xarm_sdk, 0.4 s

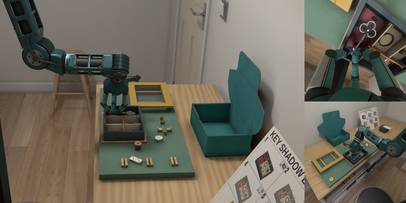R 381 141 67, -10 9 -99, 26 -96 -11, 5, tips 0 -16 153, 6 3 151, -8 5 149. Base. Camera 717 -1176 803, -13 88 -45, 98 17 5
arm.set_servo_cartesian([380.9, 140.8, 67.5, -173.7, 4.0, 15.8])
arm.set_gripper_position(26)
arm.move_thumb(0.0, -15.5, 152.9)
arm.move_index(5.8, 3.3, 151.4)
arm.move_middle(-8.3, 4.8, 149.4)
base.move(0.0, 0.0, 0.0)

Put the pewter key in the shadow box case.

arm.set_servo_cartesian([380.7, 141.0, 63.2, -173.7, 3.9, 15.7])
arm.set_gripper_position(0)
arm.move_thumb(0.0, -8.7, 149.7)
arm.move_index(1.2, 0.8, 148.4)
arm.move_middle(-8.4, 4.8, 149.5)
